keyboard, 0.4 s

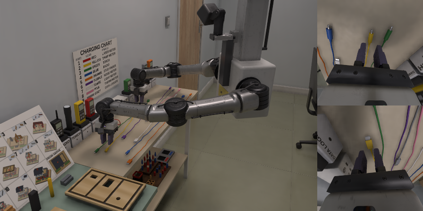R -123 722 1693, 1 100 0, 94 -1 -33, 22. L -247 720 1199, -2 100 -8, -97 0 26, 24. Base. Camera 768, 0 41 91, 100 0 0

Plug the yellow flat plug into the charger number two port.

R> d1 f28 w2 q2 L> f28 s2
